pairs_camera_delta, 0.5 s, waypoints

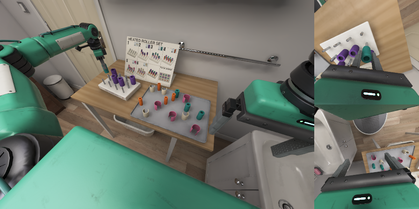R 179 70 215, -1 63 78, -92 -30 24, 110. L -370 -269 732, 0 63 78, -46 -69 56, 30. Camera 559, 0 -63 -77

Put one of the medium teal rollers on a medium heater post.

R: position x=+1 y=+0 z=+0 rotation rx=-0.4 ry=+0.2 rz=-0.2 | L: position x=-1 y=+17 z=+23 rotation rx=+0.2 ry=-0.5 rz=-0.6 grip=-5
